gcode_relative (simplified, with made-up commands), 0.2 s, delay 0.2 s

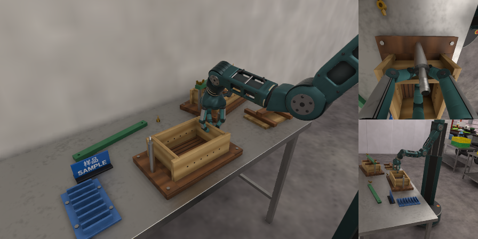R 371 -375 97, 2 7 -100, -8 99 7, 5, tips 0 -6 149, 6 4 149, -16 10 153. Base. Camera 534 362 573, -5 -86 -51, -100 6 -2

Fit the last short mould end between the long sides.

G91 G1 X0.0 Y0.0 Z0.0 A0.0 B0.0 C0.0 S26.3
